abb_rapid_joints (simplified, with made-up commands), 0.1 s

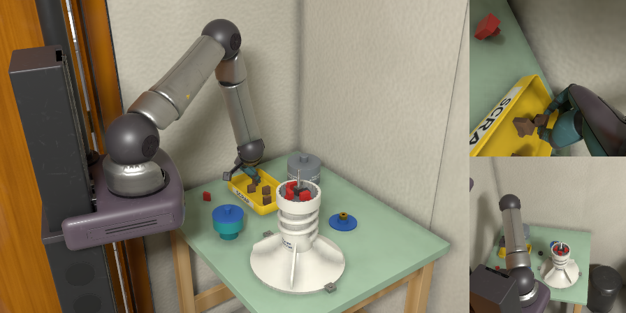R joints -37 67 -2 98 -52 -37 -25, 454 372 671, 48 15 -87, -30 95 -1, 10, tips 15 29 124, 15 62 125, 7 46 63, -10 43 56, -22 42 51. Torso joints 647. Base. Camera -4 -1044 1577, 24 84 -48, 96 -29 -4
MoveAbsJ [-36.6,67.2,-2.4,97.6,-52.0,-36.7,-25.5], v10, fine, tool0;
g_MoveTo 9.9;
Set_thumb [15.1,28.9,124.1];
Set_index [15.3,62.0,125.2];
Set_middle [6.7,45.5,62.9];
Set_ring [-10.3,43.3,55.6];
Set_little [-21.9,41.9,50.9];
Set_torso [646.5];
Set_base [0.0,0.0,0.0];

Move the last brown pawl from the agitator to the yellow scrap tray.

MoveAbsJ [-36.6,67.7,-2.4,97.4,-51.6,-37.0,-25.8], v30, fine, tool0;
g_MoveTo 0.0;
Set_thumb [17.6,48.8,118.0];
Set_index [18.3,43.0,117.9];
Set_middle [6.7,44.8,63.5];
Set_ring [-10.6,43.6,55.4];
Set_little [-21.4,41.9,50.8];
Set_base [-0.1,0.1,0.0];
